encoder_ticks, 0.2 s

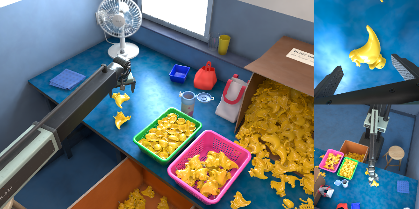R joints -14 366 15 -77 -48, 953 287 52, 17 29 -94, -87 49 0, 110. Torso joints 544. Camera 165 -649 1065, 56 48 -67, 65 -76 -1
1891,366,2214,1177,1498,110,544

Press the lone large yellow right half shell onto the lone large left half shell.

1891,366,2214,1177,1499,110,516
